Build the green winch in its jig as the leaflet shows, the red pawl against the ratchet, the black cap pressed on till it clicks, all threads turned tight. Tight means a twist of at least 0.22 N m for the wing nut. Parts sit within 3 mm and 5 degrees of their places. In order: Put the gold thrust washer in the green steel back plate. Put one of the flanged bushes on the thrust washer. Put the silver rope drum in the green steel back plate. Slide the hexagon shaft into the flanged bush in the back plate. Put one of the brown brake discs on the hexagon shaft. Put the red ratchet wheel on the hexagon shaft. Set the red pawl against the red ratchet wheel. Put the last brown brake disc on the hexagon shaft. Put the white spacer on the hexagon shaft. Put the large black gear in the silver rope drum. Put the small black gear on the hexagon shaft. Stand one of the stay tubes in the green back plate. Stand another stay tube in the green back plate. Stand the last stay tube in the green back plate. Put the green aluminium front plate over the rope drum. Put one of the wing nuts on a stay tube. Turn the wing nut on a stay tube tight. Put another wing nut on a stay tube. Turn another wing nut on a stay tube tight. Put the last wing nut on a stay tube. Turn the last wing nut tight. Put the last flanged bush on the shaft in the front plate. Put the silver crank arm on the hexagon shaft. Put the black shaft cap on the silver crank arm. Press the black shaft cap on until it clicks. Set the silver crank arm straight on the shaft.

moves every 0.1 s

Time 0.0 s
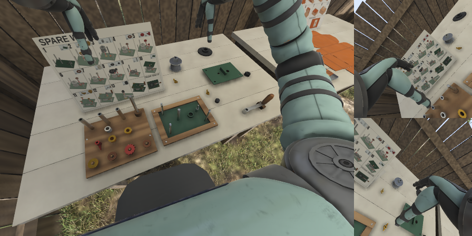C560 R525549361500600500472500596081t513490603i518589604m503590605e587551320 L452542321500600500528500404080t513510603i520411604m505410605e393511263

R500498498 L500499499
hold
Li501500500
Lm501500500
Li502500500m502500500
L500498498
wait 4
B498496504
B493487514
L502498498 B487475528
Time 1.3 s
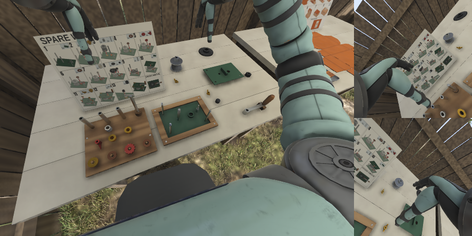C560 R525549361501600499472501596081t513490603i518589604m503590605e588551319 L452542321501600500528500404080t513510603i520411604m505410605e395510262

R506498497 B481464541
B477455550
B475449556
B474446559
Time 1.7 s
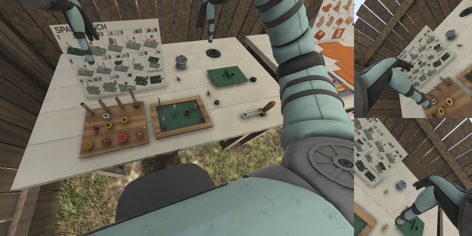C560 R525549361500600500472500596081t513490603i518589604m503590605e587551320 L452541321500600500528500404080t513510603i520411604m505410605e394510263

B474447559
R498500502 B476451555
B479458546
B483467536
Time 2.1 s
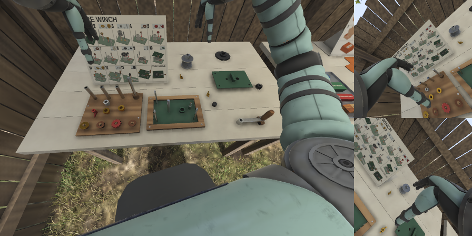C560 R525549362500600500472500596081t513490603i518589604m503590605e585551320 L451542321500600500528500404080t513510603i520411604m505410605e392511263

B489479523
B496492510
hold
hold
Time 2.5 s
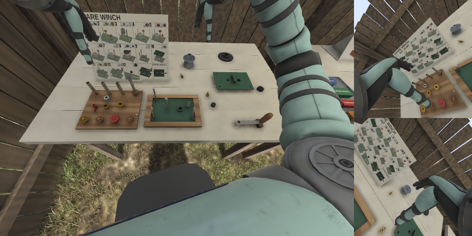C560 R524549362500600500472500596081t513490603i518589604m503590605e584551321 L451542321500600500528500404080t513510603i520411604m505410605e391511263

hold
hold
hold
hold
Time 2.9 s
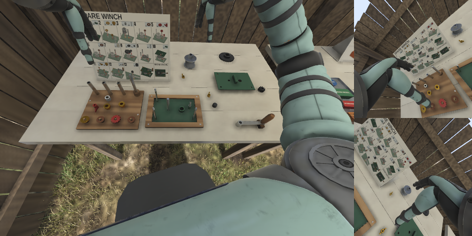C560 R525549361500600500472500596081t513490603i518589604m503590605e587551320 L452542321500600500528500404080t513510603i520411604m505410605e393510263

hold
hold
hold
hold
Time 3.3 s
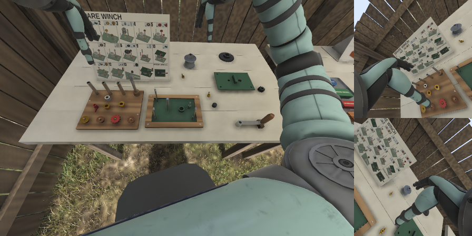C560 R525549361500600500472500596081t513490603i518589604m503590605e587551320 L452542321500600500528500404080t513510603i520411604m505410605e393511263

hold
hold
hold
hold
hold
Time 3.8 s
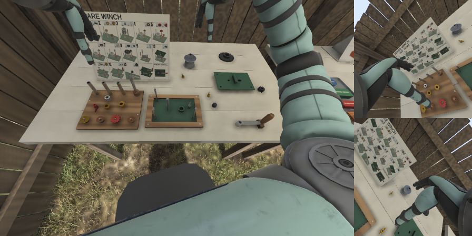C560 R525549361500600500472500596081t513490603i518589604m503590605e587551320 L452542321500600500528500404080t513510603i520411604m505410605e393511263

hold
L500498498
L500497497
hold
hold
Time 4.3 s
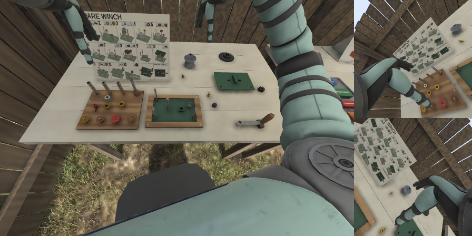C560 R525549361500600500472500596081t513490603i518589604m503590605e586551320 L452541321500600500528500404080t513510603i520411604m505410605e393510263

hold
R500498498500499500500 L498502498500501500500t500495501i500508501m500506500
R501498498500498500500 L496507498500502500500t500489501i500514501m500511500
R504499496500495500500 L489519497500504500500t500488501i500513500m500512500
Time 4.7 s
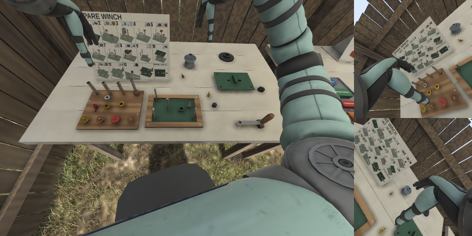C560 R525549361500600500469500595081t513490603i518589604m503590605e587551320 L450544320500600500526500403070t513503605i520422606m505418605e392512262

R506499495500491500500 L481530496500507500500t500488500i500511500m500512500
R508500494501487500500 L473536495500511500500t500489500i500505500m500511500
R509503492500484500500 L468539494500513500500t500495500i500505500m500505500
R510513491500483500500e503527494 L465540494500514500500t500499500i501500500
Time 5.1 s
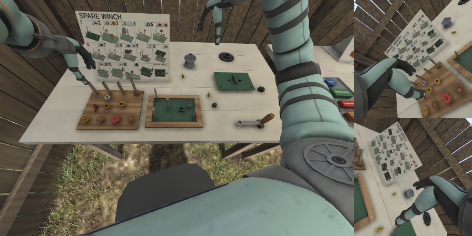C560 R529551359500600500450500587081t513490603i518589604m503590605e590556318 L438561319500600500509500400050t513492605i520430605m505429605e381526254

R511523492500483499500e501535492 L464539494500515500500t500487499i500507500m500506499
R512532492500483499500e501541488 L464539494500515500500t500499500i500502500m500502500
R512538492500483500500e500544484 L464539494500515500500t500490499i499506499m500506499
R512541493500483500500e497545482 L464540494500515500500t500504500i500498500m500499500
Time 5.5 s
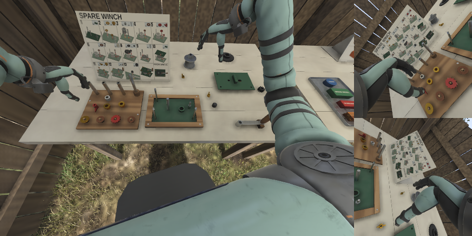C560 R534566356499600500429499571081t513490603i518589604m503590605e591574312 L422579317500600500486500401038t513485604i520435605m505434605e372539238

R512541493500482499500e495542481 L465540494500515500500t500503500
R512540492500482499500e494538480 L466540494500514500500
R511540492500483499500e493534479 L468541494501513500500
R511538493500484499500e493529480 L473541495501511500500
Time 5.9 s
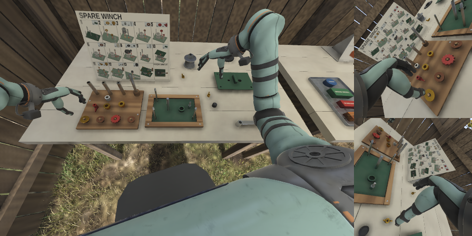C560 R539585353500600501413500549081t513490603i518589604m503590605e589592303 L407598314501600500466500406045t513489604i520432605m505432605e369545227

R511534493500485500500e493523483 L480539496500509501500
R508526494499487500500e495516487 L488532497500506501500
R506518496500491499500e496509492 L495524498
R504509497500495499500e497505496 L499514499
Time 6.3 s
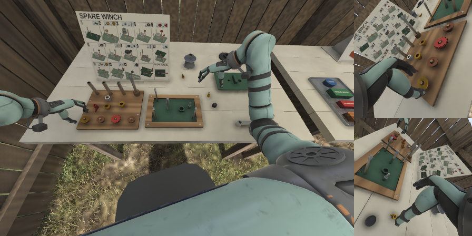C560 R543596351500600500406500534081t513490603i518589604m503590605e587600296 L402612314500600500460500409045t513489604i520432605m505432605e369552225

R502503498500497500500 L500507499
R501500499
R501499499
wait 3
R501498499
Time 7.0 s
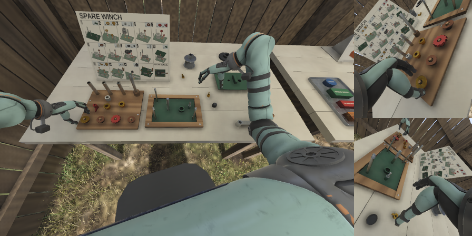C560 R543596351500600500405500532081t513490603i518589604m503590605e587600296 L402613314500600500460500408045t513489604i520432605m505432605e369553225

R501497498 L501498500
R501497498
hold
hold
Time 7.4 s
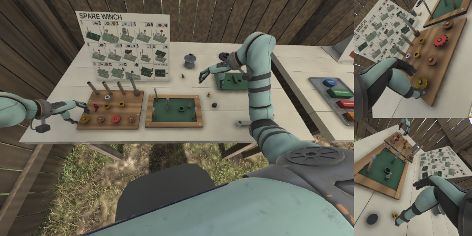C560 R543596351500600500405500532081t513490603i518589604m503590605e587600296 L402613314500600500460500408045t513489604i520432605m505432605e369553225

L501504500
L501510500
L501510500
L501507500
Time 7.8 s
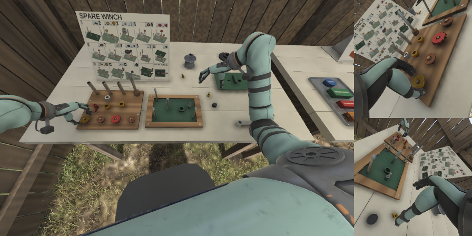C560 R543596351500600500405500532081t513490603i518589604m503590605e587600296 L403616314500600500460500409045t513489604i520432605m505432605e369555226

L500503499
L500500499
hold
hold
Lt500495500i500505500m500504500
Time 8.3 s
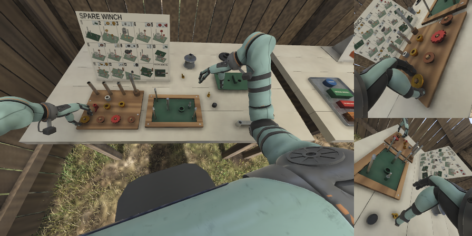C560 R543596351500600500405500532081t513490603i518589604m503590605e587600296 L402618314500600500460500408045t513489604i520432605m505432605e369556226

hold
Lt500495500i500505500m500504500
Lt500496500i500505500m500504500
Lt500496500i500505500m500504501
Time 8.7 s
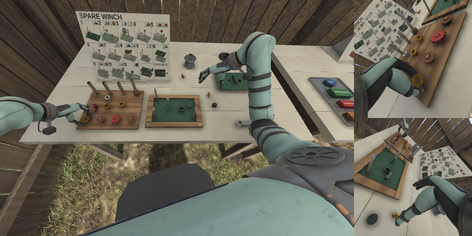C560 R543596351500600500405500532081t513490603i518589604m503590605e587600296 L402618314500600500460500408033t513484605i520438605m505437605e369556226

Lt500496500i500505500m500504501
Lt500501500i500500499m500505500
Lt500499500i500502500m500501500
Lt500493499i499504499m500502499
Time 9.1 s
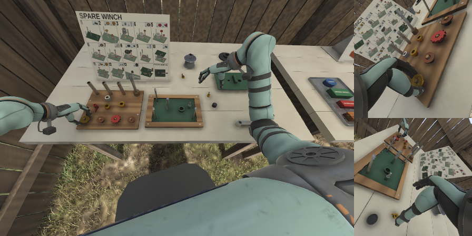C560 R543596351500600500405500532081t513490603i518589604m503590605e587600296 L402618314500600500460500408032t513485605i520440605m505440606e369556226

Lt501486497i499507499m500504498
Lt501484497i499507499m500506498
hold
Li499508498m500507498
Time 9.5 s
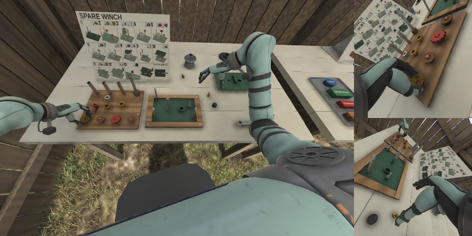C560 R543596351500600500405500532081t513490603i518589604m503590605e587600296 L402618314500600500460500408030t513482604i520440606m505440605e369556226

hold
hold
L501495499
L501489499
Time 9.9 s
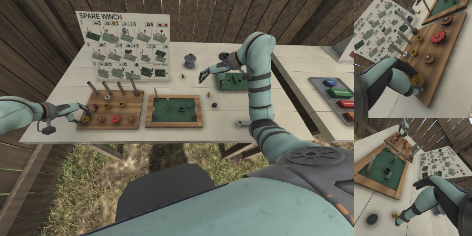C560 R543596351500600500405500532081t513490603i518589604m503590605e587600296 L403616314500600500460500409024t513479604i520442605m505442605e369556226

L502478499
L504467500t501488497i499507499m500506499
L513460502
L523459503
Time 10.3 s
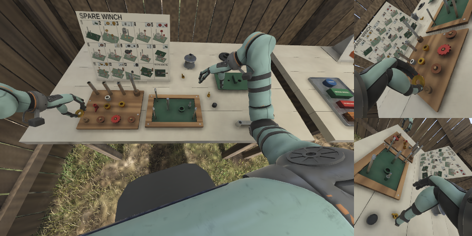C560 R543596351500600500405500532081t513490603i518589604m503590605e587600296 L407602315500600500460500408023t512479604i520443605m506443605e369550226

L534466505
L543474507500499500500
L548484509500498500500
L550492509
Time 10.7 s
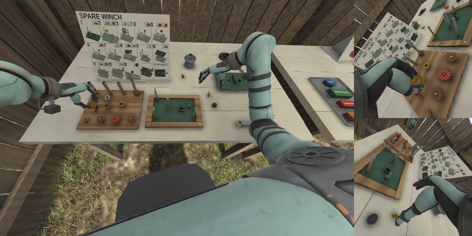C560 R543596351500600500405500532081t513490603i518589604m503590605e587600296 L425593319499600500461500408023t512479604i520443605m506443605e371549237

L551497508500499499500
L552498508500499499500
L551498508500499500500
L551498509501498500500
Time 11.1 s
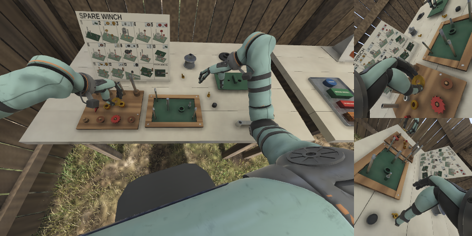C560 R543596350500600500405500532081t513490603i518589604m503590605e587600296 L448593323500600500463499407023t512479604i520443605m506443605e378553255

L551499509
L551499508500499499500
L551498508500499499500
L550498508500499500500
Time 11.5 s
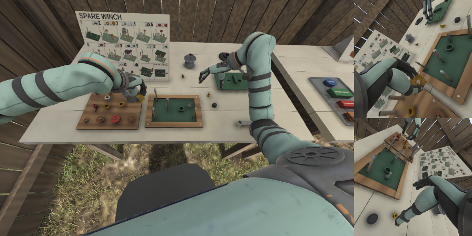C560 R543596350500600500405500532081t513490603i518589604m503590605e587600296 L470593327500600499465499406023t512479604i520443605m506443605e392554272

L550498507500498500500
L548498507
L541498507501499499500
L532498505
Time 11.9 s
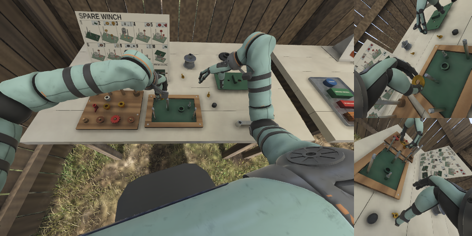C560 R543596350500600500405500532081t513490603i518589604m503590605e587600295 L490593331500600499467499406023t512479604i520443605m506443605e410554284

L520499502
L511500500
L504504499
L500508499t502486496
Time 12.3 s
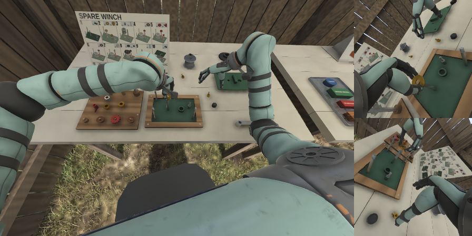C560 R543596350500600500405500532081t513490603i518589604m503590605e587600296 L495595332500600500467500406023t512479604i520443605m506443605e415554287

L499509499
L499506499
L499502499
hold
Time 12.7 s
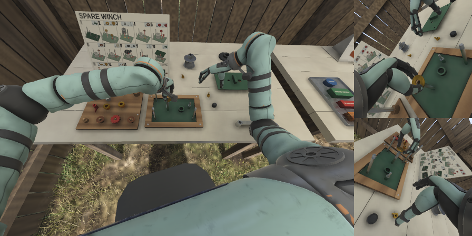C560 R543596350500600500405500532081t513490603i518589604m503590605e587600296 L495597332500600500467500406023t513479604i520443605m506443605e415557287

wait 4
L498499498
hold
hold
hold
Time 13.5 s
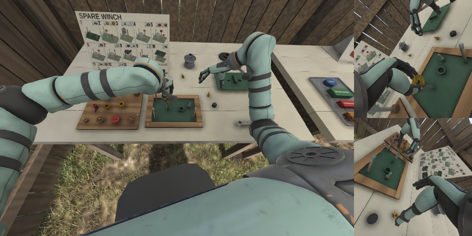C560 R543596350500600500405500532081t513490603i518589604m503590605e587600296 L494598332500600500467500406023t513479604i520443605m506443605e415557286

L500498500498499501500
L500498501496499501500
L499498502493500502500
L499498503490500502500
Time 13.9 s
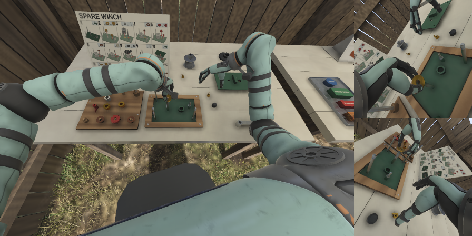C560 R543596350500600500405500532081t513490603i518589604m503590605e587600296 L494598332498600493468493406023t513479604i520443605m506443605e417555288

L500498502491500501500
L499499501494500501500
hold
hold
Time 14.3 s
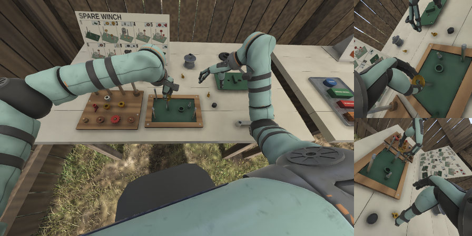C560 R543596350500600500405500532081t513490603i518589604m503590605e587600295 L494598333497599483468483407023t513479604i520443605m506443605e419553288

hold
L500500499
L500501499
L499502499
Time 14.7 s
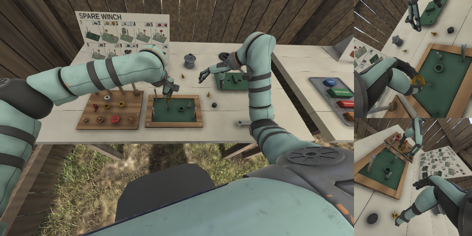C560 R543596350500600500405500532081t513490603i518589604m503590605e587600295 L494598333497599484468483407023t513479604i520443605m506443605e419554289

L499503499
L499503498
L499503498
L499502499
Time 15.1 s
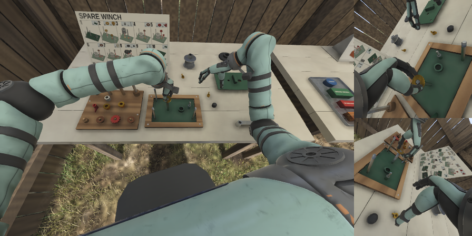C560 R543596350500600500405500532081t513490603i518589604m503590605e587600296 L494600333497599484468483407023t513479604i520443605m506443605e419555288

hold
hold
hold
L499504498506500499500t501490498i500505499m499504498
L499509497512501500500t501492498i500504499
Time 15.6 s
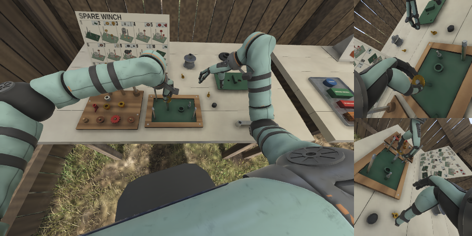C560 R543596350500600500405500532081t513490603i518589604m503590605e587600296 L494602333497599487468487406023t513479604i520443605m505443605e418557288

L500512496513501504500t501493498i500503499m500502499
L501516496512501509500t500494499m500501500
L502517496510501514500i499504499m500502500
L503517497508500517500t499499500m500502500
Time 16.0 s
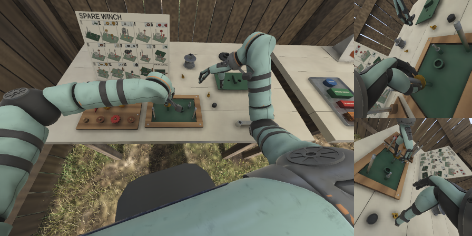C560 R543596350500600500405500532081t513490603i518589604m503590605e587600296 L494609333485599505467500406019t513476604i520444605m505444605e421560288

L502518498507500517500i500503500
L501519498506500516500
L500519498504500512500t501498500
L500518498502500507500
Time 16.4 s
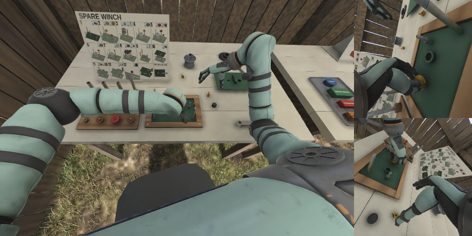C560 R543596350500600500405500532081t513490603i518589604m503590605e587600296 L494617333462592513467500406019t513476604i520444605m505446605e431562290

L500511498501500503500i499503499
L500503498501500501500
Lt501498500
hold
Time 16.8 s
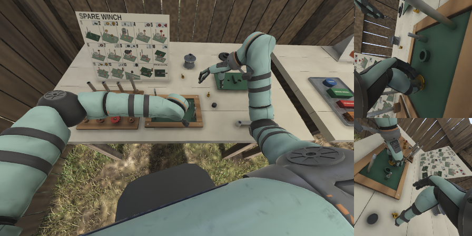C560 R543596351500600500405500532081t513490603i518589604m503590605e587600296 L495620333459590514467500406017t512476604i520446605m505446604e433564290

Li500502500
hold
Lm500501500
hold
Lt501498500
hold
Li500502500
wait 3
R498498499
hold
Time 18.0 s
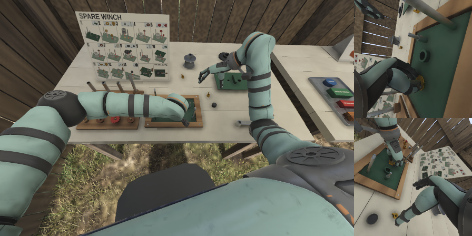C560 R542596351500600500405500532081t513490603i518589604m503590605e587600296 L495620333459590514467500406016t511476604i520447605m505447604e433564290

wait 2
Li500501500
Lt501505500i500494500m500494501
Lt501511500i500487500m500487501
Lt501514500i500486500m500486500
L498500499t502514501i500487500
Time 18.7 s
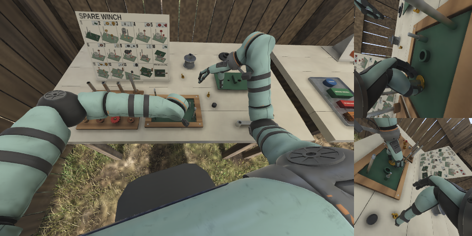C560 R542596350500600500405500532081t513490603i518589604m503590605e587600296 L495620333459590514467500406034t512484604i519439605m505436605e433564290

Lt501507500i501489500m500496500
Lt500502500i501491500
Li501493500
Li501495500
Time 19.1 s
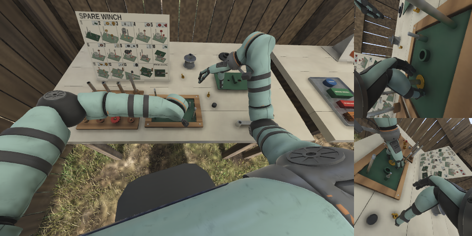C560 R543596350500600500405500532081t513490603i518589604m503590605e587600296 L495620333460590515467501406047t513490604i519429605m505432605e433564290

hold
L499490499499500499500i501498500
L499473499498500497500i501499501
L498458499497500493500i500503501
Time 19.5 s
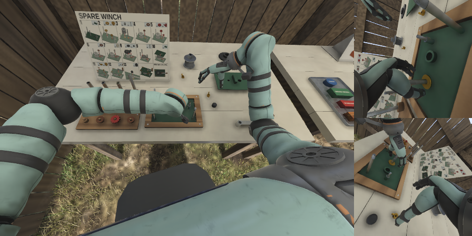C560 R542596350500600500405500532081t513490603i518589604m503590605e587600296 L495613333463592513467500406048t513490604i520427605m505432605e431561290

L498449499496500487500i500504500
L497450499495500485500i500504500
L497458499495500487500
L497472500497500491500
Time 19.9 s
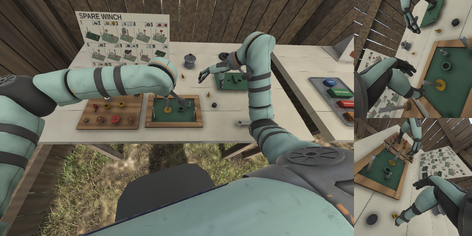C560 R543596350500600500405500532081t513490603i518589604m503590605e587600296 L494594333482598507467500406046t513490604i520432605m505432605e423553290

L496487500
L490496499499500498500
L479499500499501498500
L467499500499501497500
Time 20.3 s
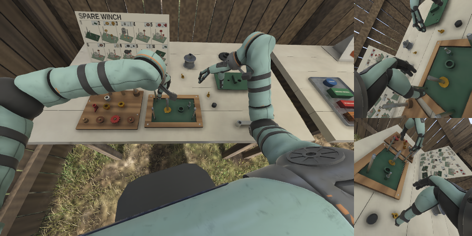C560 R542596350500600500405500532081t513490603i518589604m503590605e586600296 L488592333486599505466500406046t513490604i520432606m505432605e416552288

L456499500499501497500
L450499501499502496500
L449498502498502496500
L449499502498502496500
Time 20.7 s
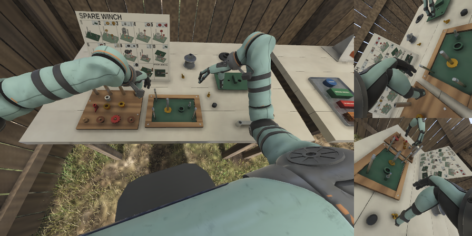C560 R543596350500600500405500532081t513490603i518589604m503590605e587600296 L467592334492600503463500407046t513490604i520432606m505432605e399555277

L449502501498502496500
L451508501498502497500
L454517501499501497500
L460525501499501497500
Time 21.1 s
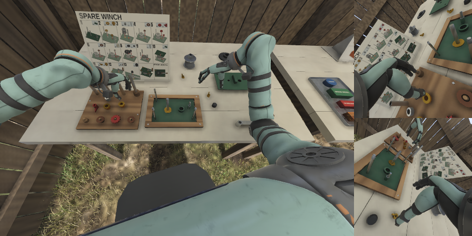C560 R543596350500600500405500532081t513490603i518589604m503590605e587600296 L446598335498600501461500408046t513490604i520432606m505432605e385558264

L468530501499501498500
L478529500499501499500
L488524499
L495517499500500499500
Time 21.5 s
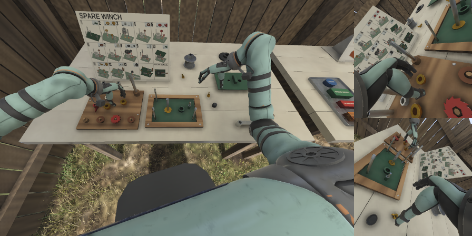C560 R543596350500600500405500532081t513490603i518589604m503590605e587600296 L438610335500600500460500409046t513490604i520432606m505432605e382564257

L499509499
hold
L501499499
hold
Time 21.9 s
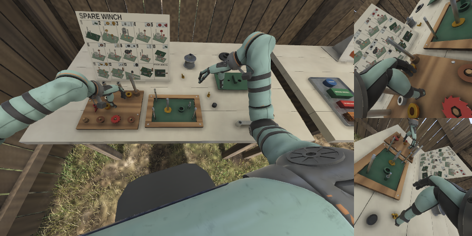C560 R543596350500600500405500532081t513490603i518589604m503590605e587600296 L438612335500600500460500408046t513490604i520432606m505432605e382566256

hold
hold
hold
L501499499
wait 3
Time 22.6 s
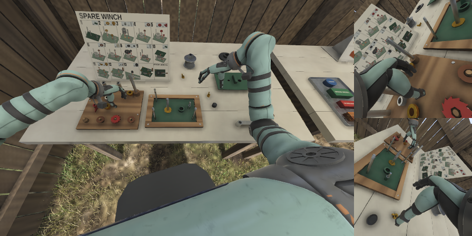C560 R543596350500600500405500532081t513490603i518589604m503590605e587600296 L438612335500600500460500408046t513490604i520432606m505432605e382566256

L501494500t500499500i500501500
L501488501500499500500t501486498i499507499m500507498
L502476504500498500500t500498500i500502500m500502500
L503466508500496501500t501487498i499507499m500506499
